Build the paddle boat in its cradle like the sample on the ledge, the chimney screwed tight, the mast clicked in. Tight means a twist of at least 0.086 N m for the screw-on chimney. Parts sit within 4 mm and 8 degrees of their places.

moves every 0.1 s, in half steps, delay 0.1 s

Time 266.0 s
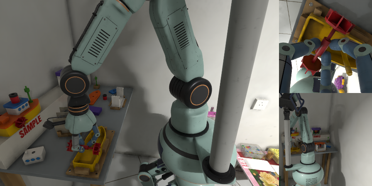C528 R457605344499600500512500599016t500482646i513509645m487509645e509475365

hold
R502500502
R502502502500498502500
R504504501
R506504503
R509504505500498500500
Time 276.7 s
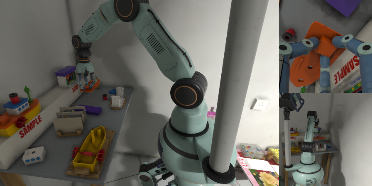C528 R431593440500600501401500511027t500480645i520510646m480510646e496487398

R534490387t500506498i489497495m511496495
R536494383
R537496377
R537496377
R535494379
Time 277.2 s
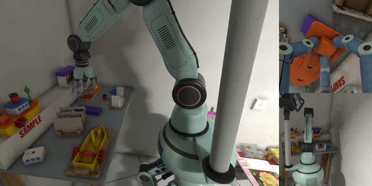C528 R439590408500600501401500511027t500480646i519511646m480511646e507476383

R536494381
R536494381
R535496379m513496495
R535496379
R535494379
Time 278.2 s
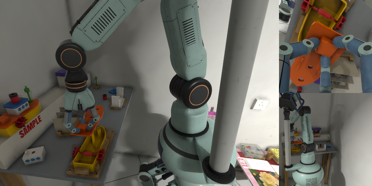C528 R457589345499600502401499511027t500481646i519511646m480511646e519470369

R508512465
R502512484
hold
hold
hold
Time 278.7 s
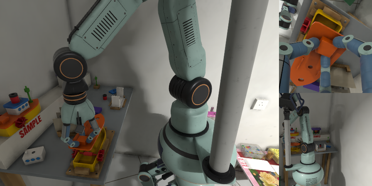C528 R459591338500600501401500511027t500481646i519511646m480511646e517471367

R500502500
R500504500502500500500
R502506500
R502508500504500500500
R502510500
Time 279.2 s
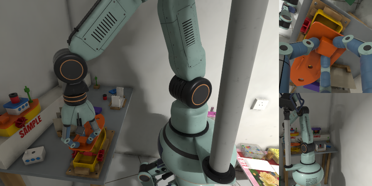C528 R459593339500600503401500511027t500481646i519511646m480511646e516472366

R500512498
R500512500
R500512500
R500510500
R500510500
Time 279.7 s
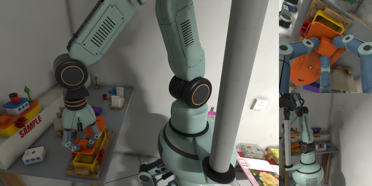C528 R459596338500600503401500511027t500481646i519511646m480511646e514473365

R500512500
R500512500
R498512500
R500512500t500504498i488496496m514496494
R500510500
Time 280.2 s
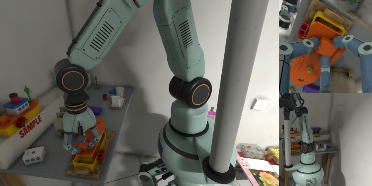C528 R459599338500600503401500511027t500481645i519511646m480511646e512474364

R500510500
R500512500
R500512500m513496494
R500512500
R500510500m513496495
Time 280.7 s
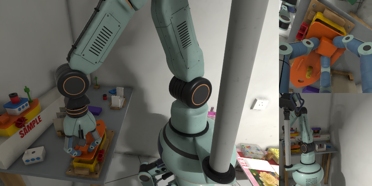C528 R459602338500600503401500511027t500481645i520511646m481511646e510475363

R500510500
R500512500
R500512500m513496494
R500510500
R500510500
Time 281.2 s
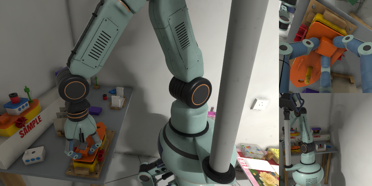C528 R459605338500600503401500511027t500481645i520511646m481511646e509476363

R500512500m513496495
R500512500
R500510500t500504499
R500510500i487496495m513496494
R500508500
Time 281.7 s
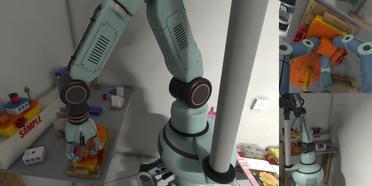C528 R459608338500600503401500511027t500480646i520511646m481511646e507477362

hold
R500502500m513496495
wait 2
Rt500503499i491497497m510497496
Rt500501500i497499499m503499499
Rt500499500i501501500m499501500
Rt500497500i503502500m497502500
Rt500495500i504502500m496502500
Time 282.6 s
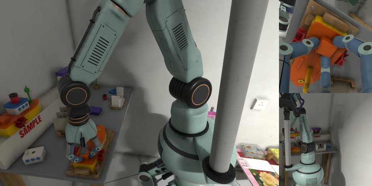C528 R459609338500600503401500511029t500480646i520512646m479512646e506477362

Ri503502500
Rm499501500
hold
Ri502502501m501500500
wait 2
R500490500i502502501
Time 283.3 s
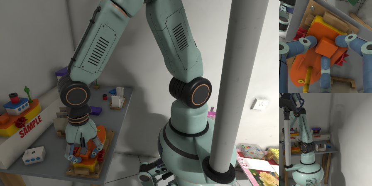C528 R459609338500600503401500511037t500475646i523514646m477514646e506477362

R498478500500498500500
R490464499505494505500t500498500i500499500
R478456501512490513500t500493500i504502499m495503500
R458458503521482524500t500483500i512507499m486508500
R440466505530474533500i512507500
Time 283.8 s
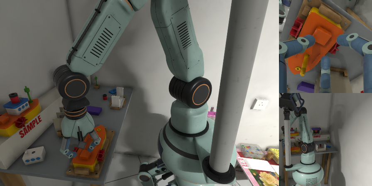C528 R453599339490599511401490502051t500466646i529517646m472517646e511474362

R422478506534470534500
R406490506532468532500t500497500
R392502509514468518500
R391512512496472502500
R397524517483476490500
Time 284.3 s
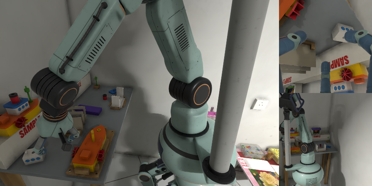C528 R428597342467592521408473471070t500457646i537522647m463522646e503479359

R409534515474480483500
R435538510476488487500
R460538505485494494500
R482530502494496499500
R496520500
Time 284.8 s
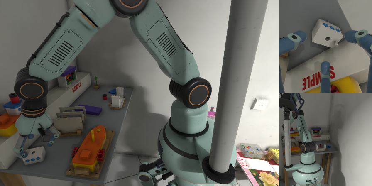C528 R413607344475597503409477466070t500457646i537522647m463522646e490488361

hold
hold
hold
R496506502
R492514503
R490526503
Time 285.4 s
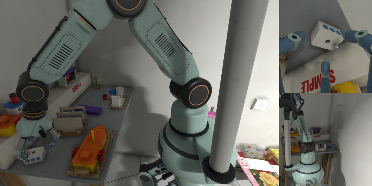C528 R412609344474597503409477466070t500457646i537522647m463522646e489490361

R488534503
R488536503
R490534501
R492528501
R494518501
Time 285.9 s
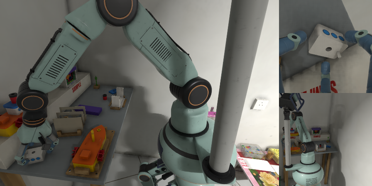C528 R410617345475597503409477466070t500457646i537522647m463522646e483495360

R498508500
hold
hold
Rt500505500i495497500m505497500
Rt500511500i490494500m510494500
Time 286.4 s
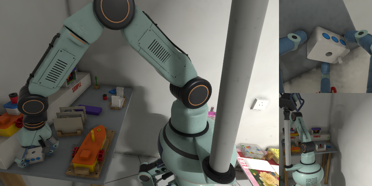C528 R409619345475597503409477466069t500458646i537522647m463522646e483496360

Rt500511500i490494500m510494500
Rt500511500i489494500m510494500
Rt500499500i499499500m501499500
Rt500501499i495497498m505498498
Rt500505498i491495496m510496496
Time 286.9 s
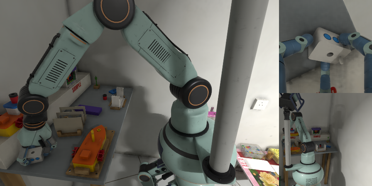C528 R409619345474597503409477466050t500468647i529516647m471516647e483496360

Rt500507498i489494496m510495496
hold
Ri490496496
hold
hold
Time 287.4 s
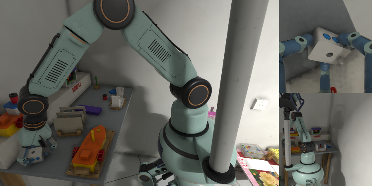C528 R409619345475597503409477466047t500469646i528515646m472515646e483496360

R500492500i490496497
R500484500
R500468500
R500452500498502500500
R506440501498506498500
